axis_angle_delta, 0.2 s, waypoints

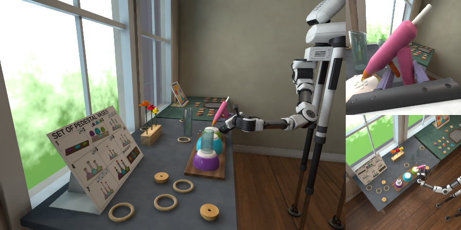R 651 369 925, 67 -74 -7, -64 -63 44, 48. Base. Camera 411 1588 1255, 43 -87 -26, -90 -44 0

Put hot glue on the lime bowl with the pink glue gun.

position: 0.6 -0.6 0.0; rotation: -0.36 -0.92 0.14 0.2; gripper: 4.6
base: 0.0 0.0 0.0
